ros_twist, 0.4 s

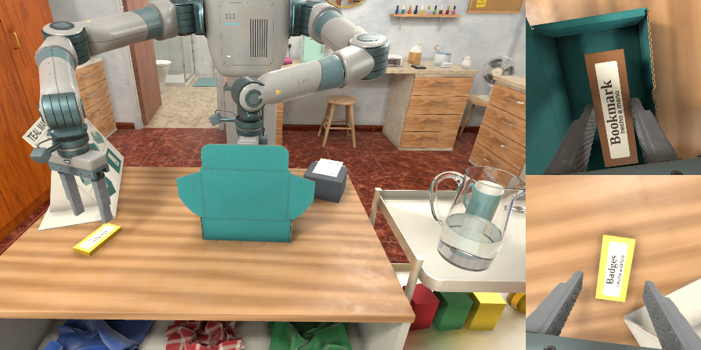R 726 -351 85, 0 0 -100, -33 -94 0, 78. L 634 31 100, 0 0 -100, -100 3 0, 44. Base. Camera 1380 72 547, -88 -1 -47, -1 100 1

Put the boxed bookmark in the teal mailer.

right_twist: {linear: {x: 0.000, y: 0.000, z: 0.000}, angular: {x: 0.00, y: 0.00, z: 0.00}}
right_gripper: {position: 0.078}
left_twist: {linear: {x: -0.001, y: 0.001, z: -0.147}, angular: {x: 0.00, y: 0.00, z: 0.00}}
left_gripper: {position: 0.042}
cmd_vel: {linear: {x: 0.000, y: 0.000}, angular: {z: 0.000}}
